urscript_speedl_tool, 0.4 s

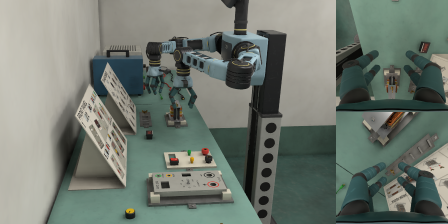R -64 493 1862, 0 100 0, -59 0 -81, 25, tips 19 -20 131, 19 20 131, -19 20 131, -19 -20 131. L 68 474 1556, 0 100 0, -100 0 -9, 55, tips 19 36 131, 19 -35 131, -19 -35 131, -19 36 131. Base. Camera 635, 0 31 95, 100 -1 0

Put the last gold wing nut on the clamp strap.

speedl(in_tool([-0.067, -0.010, 0.023, 0.00, 0.01, -0.64]), a=5) # right
rq_move(198) # right
set_thumb([0.000, 0.000, 0.000]) # right
set_index([0.000, 0.000, 0.000]) # right
set_middle([0.000, 0.000, 0.000]) # right
set_ring([0.000, 0.000, 0.000]) # right
speedl(in_tool([0.000, 0.000, 0.000, 0.00, 0.00, 0.00]), a=5) # left
rq_move(127) # left
set_thumb([0.000, 0.000, 0.000]) # left
set_index([0.000, 0.000, 0.000]) # left
set_middle([0.000, 0.000, 0.000]) # left
set_ring([0.000, 0.000, 0.000]) # left
set_base([0.000, 0.000, 0.000])
